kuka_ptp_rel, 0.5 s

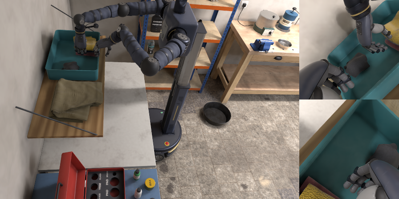R joints 88 -8 -88 26 94 -85 -57, 646 -5 1182, 0 -49 -87, -1 87 -49, 26, tips 15 26 125, 21 68 126, 4 68 125, -13 68 121, -27 70 109. L joints 99 55 -93 124 60 -71 66, 517 164 1278, 8 -2 -100, -98 17 -8, 32, tips 15 -23 124, 21 -70 126, 4 -70 125, -13 -71 122, -27 -73 109. Torso joints 923. Base. Camera 466 1380 2204, -16 -66 -73, -99 10 13

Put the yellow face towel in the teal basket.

R: PTP_REL {A1 0.08, A2 1.65, A3 2.07, A4 2.57, A5 1.25, A6 1.16, A7 1.12}
R: GRIP(26.9)
L: GRIP(32.0)
